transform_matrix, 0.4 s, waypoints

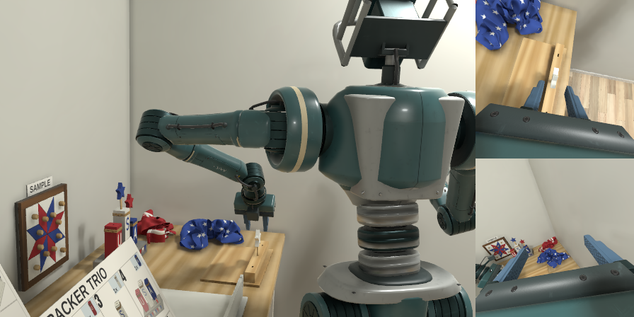R 573 -163 366, 61 79 -7, 78 -62 -10, 110. L 422 171 142, 52 -24 -82, -41 -91 0, 41. Base. Camera -960 571 582, 96 -23 -17, -23 -97 3
right matrix: 0.120 0.781 0.613 0.573 -0.006 -0.617 0.787 -0.163 0.993 -0.098 -0.070 0.366; gripper: 0.110
left matrix: 0.746 -0.411 0.524 0.422 -0.335 -0.912 -0.239 0.171 0.576 0.003 -0.817 0.142; gripper: 0.041
base: 0.000 0.000 0.000

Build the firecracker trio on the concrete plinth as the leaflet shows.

right matrix: 0.121 0.781 0.613 0.573 -0.006 -0.617 0.787 -0.163 0.993 -0.099 -0.070 0.366
left matrix: 0.751 -0.419 0.510 0.455 -0.334 -0.908 -0.254 0.156 0.570 0.021 -0.822 0.087
